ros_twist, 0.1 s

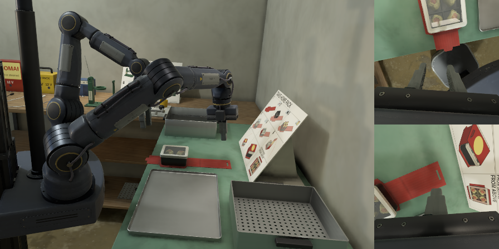R 623 -98 115, 12 -7 -99, 76 -63 14, 0. L 360 71 132, 8 -13 -99, -65 -76 5, 40. Base. Camera 79 -1072 507, 35 89 -30, 93 -36 5

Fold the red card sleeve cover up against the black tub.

right_twist: {linear: {x: 0.100, y: -0.045, z: -0.071}, angular: {x: -0.10, y: 0.00, z: 0.72}}
right_gripper: {position: 0.000}
left_twist: {linear: {x: -0.053, y: -0.114, z: -0.127}, angular: {x: 0.28, y: 0.25, z: 0.73}}
left_gripper: {position: 0.040}
cmd_vel: {linear: {x: 0.000, y: 0.000}, angular: {z: 0.00}}
